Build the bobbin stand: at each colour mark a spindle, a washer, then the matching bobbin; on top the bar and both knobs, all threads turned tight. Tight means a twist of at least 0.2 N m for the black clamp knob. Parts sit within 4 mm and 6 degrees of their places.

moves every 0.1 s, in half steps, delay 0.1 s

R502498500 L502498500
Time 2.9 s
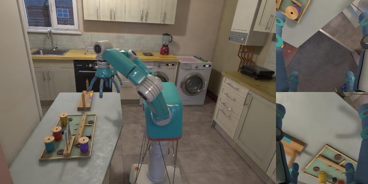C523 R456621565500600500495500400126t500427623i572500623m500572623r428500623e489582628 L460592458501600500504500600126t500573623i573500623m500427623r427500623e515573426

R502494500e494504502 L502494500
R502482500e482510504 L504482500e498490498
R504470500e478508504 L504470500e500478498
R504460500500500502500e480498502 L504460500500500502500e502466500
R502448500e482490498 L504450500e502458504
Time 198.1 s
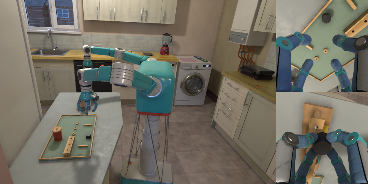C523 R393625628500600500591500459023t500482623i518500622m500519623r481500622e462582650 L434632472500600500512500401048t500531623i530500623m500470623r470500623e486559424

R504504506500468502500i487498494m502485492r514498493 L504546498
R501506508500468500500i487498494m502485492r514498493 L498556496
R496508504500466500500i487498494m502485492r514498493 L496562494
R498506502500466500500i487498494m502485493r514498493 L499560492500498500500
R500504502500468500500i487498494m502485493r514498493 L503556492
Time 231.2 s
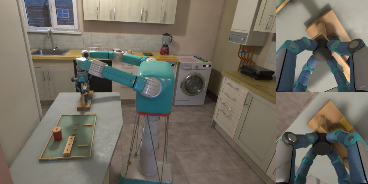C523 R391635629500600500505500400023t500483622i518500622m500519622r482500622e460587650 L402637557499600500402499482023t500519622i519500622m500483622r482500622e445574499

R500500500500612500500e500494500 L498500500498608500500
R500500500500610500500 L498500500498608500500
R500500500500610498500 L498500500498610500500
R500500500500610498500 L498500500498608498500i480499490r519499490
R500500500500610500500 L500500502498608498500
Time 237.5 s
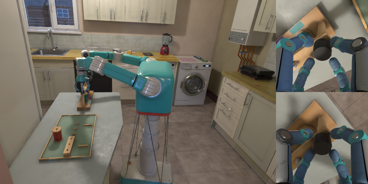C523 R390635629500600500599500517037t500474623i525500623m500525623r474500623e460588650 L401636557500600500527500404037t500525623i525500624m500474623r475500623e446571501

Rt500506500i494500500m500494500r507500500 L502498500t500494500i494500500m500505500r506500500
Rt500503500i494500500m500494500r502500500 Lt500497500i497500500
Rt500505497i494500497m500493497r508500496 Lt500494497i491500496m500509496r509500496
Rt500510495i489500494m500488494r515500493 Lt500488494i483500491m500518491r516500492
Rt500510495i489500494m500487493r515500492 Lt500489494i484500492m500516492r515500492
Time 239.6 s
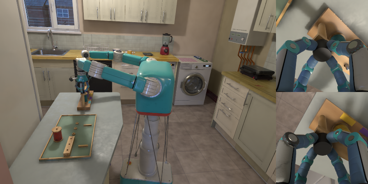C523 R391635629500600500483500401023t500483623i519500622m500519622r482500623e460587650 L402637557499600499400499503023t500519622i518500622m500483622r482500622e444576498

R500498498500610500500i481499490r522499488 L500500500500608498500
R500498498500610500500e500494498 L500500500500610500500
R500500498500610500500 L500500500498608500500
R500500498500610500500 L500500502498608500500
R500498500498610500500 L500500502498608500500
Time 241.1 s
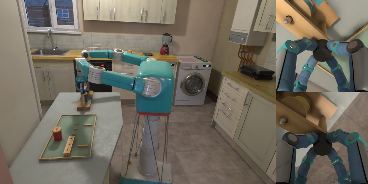C523 R391635628500600500515500599023t500483623i518500622m500519622r482500623e460585650 L401637557500600500600500503023t500519622i518500622m500483622r482500622e443583497

R502498502500610500500i481499490m499479489r522499488 L502500500500608500500
R502498502500602500500i481498490m499479489r522498488 L502498500498600500500
R502498500500564500500i481498490m499479489r522498488 L502498500498562500500t500486493i480499489r518499491
Ri481498490m499479489r522498488 L502500500500524500500
Rt500513493i484498492m499482491r519498490 L502498500500504500500t500487494i482499491m500519489r516499492
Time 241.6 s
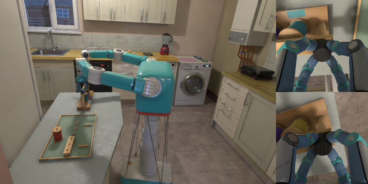C523 R390635628500600500582500557023t500483623i518500622m500519622r482500623e460584650 L401637557499600500572500431023t500519622i518500622m500483622r482500622e443584497

R502498500500500500500t500511495i488498494m499486493r516498493 Lt500486493i480499489m500521488r518499490
Rt500508496i490499496m499489495r512499495 Lt500489495i484499492m500517491r514499493
Rt500503499i497499499m500496499r504499499 Lt500496498i494500498m500506498r505500498
R502496500t500499500i501500500m500501500r499500500 L502496498t500501500i501500500m500499500r499500500
R502494500t500498500i502500500m500502500r498500500 L502494498t500502500i502500500m500498500r498500500
R502494500500492500500t500497500i503500500m500503500r497500500 L502494498500492500500t500503500i503500500m500497500r497500500
R502494500500454500500t500496500i504500500m500504500r497500500 L502494500500454500500t500504500i504500500m500497500r496500500
R502494500500412500500t500493500i506500500m500506500r494500500e502496498 L502496500500414502500t500505500i505500500m500493500r494500500
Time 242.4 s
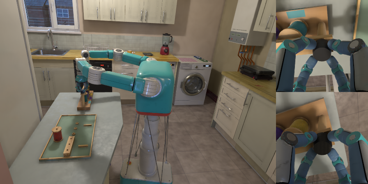C523 R390635629500600500581500559029t500480623i521500623m500522623r479500623e460584650 L401637557500600500573500432028t500521623i521500623m500480623r480500622e443584497

R504496500500394500500m500504500 L502498500502396502500
R502496500500392502500 L502496500502392500500i503500500
R502498500500392502500 L502496500502392500500e502486504
R502498500500390500500 L502498500502392502500t500501501r499500501
R502496500500388500500 L502496500502392502500r499500501
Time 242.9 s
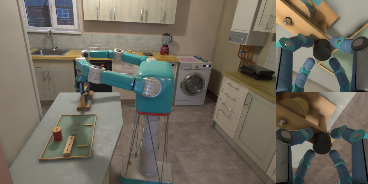C523 R390634629500600500500500600040t500473623i527500623m500527623r473500624e460585650 L401637557500600500598500518040t500526623i526500623m500473623r474500622e443582497

R502496498500390500500e500500498 L502496500502392500500i501500500
R502498500500390500500 L502496500502392500500
R502496500500390500500 L502498500500392500500
R502498500500390500500 L502496500500390500500
R502496500500390500500 L504496502502390502500
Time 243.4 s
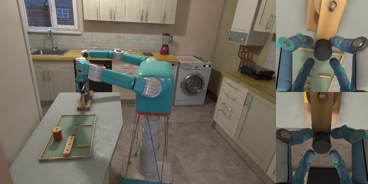C523 R391634628500600500414500550041t500473623i527500623m500527623r473500624e460586650 L401636557500600500536500593041t500527623i527500623m500473623r473500623e443580498

R502496500500388500500e502500500 L502498500502390502500
R502496500498390500500 L502498498502392500500
R502496500498390500500 L502496500502392500500
R502498500500390502500 L502496502500392502500
R502498500500390502500e502496502 L502496502500392502500
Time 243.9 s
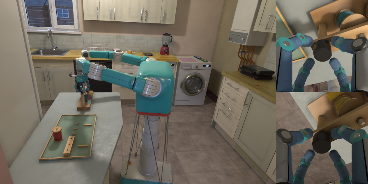C523 R390634628500600499413500451041t500473623i527500623m500527623r473500624e460587650 L401636557500600500438500578041t500527623i527500623m500473623r473500623e444578498

R502498500500390500500 L502498500502392500500
R502496500500390500500 L502498498502392500500
R502498500500390500500 L502498498500392500500
R502496502500390502500 L502496502500390502500
R502496500500390502500 L504496502502390502500
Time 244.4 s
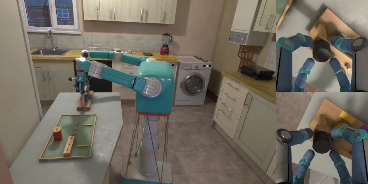C523 R390635629500600500499500400041t500473623i527500623m500527623r473500624e460587650 L401637557500600500401500488041t500527623i527500623m500473623r473500623e444576499

R502496500500390502500e498500500 L504496500502392500500
R502498498500388500500 L502496498502392500500
R502496500500390500500 L500496500502392502500
R502498500500392502500e500498500 L502498500500392500500e509484509
R502496500500390502500 L502498500502392500500
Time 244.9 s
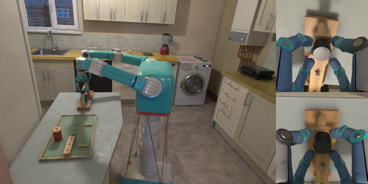C523 R390634629500600500586500449041t500473623i527500623m500527623r473500624e460588650 L401636557499600500460500408041t500527623i527500623m500473623r473500623e445573499

R502496500500396500500 L502496500502398502500
R502498500500436500500 L502496500500438500500
L502496500500478500500
hold
hold
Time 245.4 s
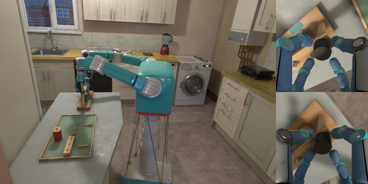C523 R390635629500600500599500517041t500473623i527500623m500527623r473500624e460588650 L401636557499600500528500404041t500527623i527500623m500473623r473500623e447570501

Rt500504500i497500500m500496500r505500499 Lt500495500i497500501m500503501r505500500
Rt500510500i490500500m500490500r506500499 L502498500t500494500i489500501m500510501
Rt500505500r506500500 Lt500494500i490500500m500510500r506500500
Rt500505500i496500500m500495500r505500500 Lt500494500i493500500m500506500r506500500
Rt500503500i499500500m500500499r504500500 Lt500495499i498500499m500504499r506500499
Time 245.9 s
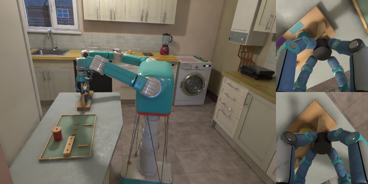C523 R390635629500600500599500516028t500480623i520500623m500521624r478500623e460588650 L401636557499600500527500404027t500521624i520500624m500481624r478500623e447570501

Rt500503499i496500499m500494498r504500499 Lt500496498i492500497m500507497r505500498
Rt500508496i486500494m500486494r511500495 Lt500491495i484500492m500515493r512500494
Rt500511494i482500491m500481491r515500492 Lt500489494i481500490m500518491r515500492
Li482500491r514500493
Ri484500492m500483492 Lm500516492
L502498500i483500492
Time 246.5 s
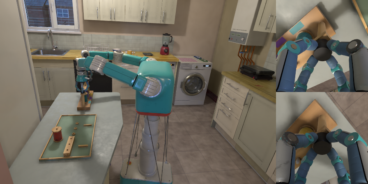C523 R390635629500600500599500516024t500482622i518500623m500519623r481500622e460588650 L401637557499600500527500404023t500519623i518500623m500483623r481500622e447570501

R502498500
R502500500500506500500 L502500500500508500500
R502500500500546500500 L502502500500546500500
R502500500500588500500 L502502498498586500500t500489495i482500491m500517491r514500493
R502500500500606500500e500494500 L500500498498604498500t500487494i480500490m500519490r516500492
R502500500500610500500t500511494i482501491m500481490r516501492 L500500498498610498500t500486493i478500488m500521488r518500490
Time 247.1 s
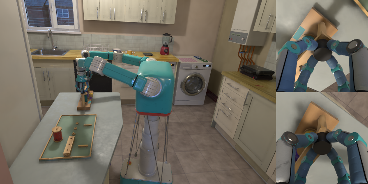C523 R391635629500600500598500483024t500482622i518500622m500519623r481500622e460588650 L402637557499600500495500400023t500519623i518500623m500483623r481500622e446571500

R502500498500610500500t500513494i480501490m500479489r518501491 L500500498498610500500t500485493i477500487m500522488r519500490
R502500498500610498500t500511495i483501491m500481491r516501492 L500500500498610500500
R500500498500610498500t500513494i481501490m500480490r518501491 L500500500498608500500
R500500500500610500500t500514492i479501488m500478488r520501489e498496498 L502500500500608500500
R500500500500610500500r519501490 L502500500500610500500
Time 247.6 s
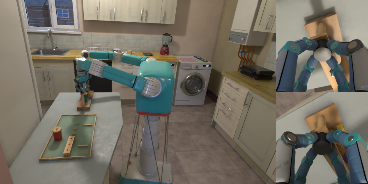C523 R391635628500600500535500406023t500482622i518500622m500518622r482500622e460588650 L401637557500600499412499453023t500519623i518500623m500483623r482500622e445575499

R500498500500612500500r519501490 L502500500498610500500
R500498500500612500500t500514493r519501490 L502500502498610500500
R500498500500612500500e502494500 L502500502498610500500
R500498500500614500500 L504500504498612498500t500483491i479500488m501519489
R502498500500612500500i477500488m501482491r517500491 L506500503498612498500t500482490i478500488m501517490
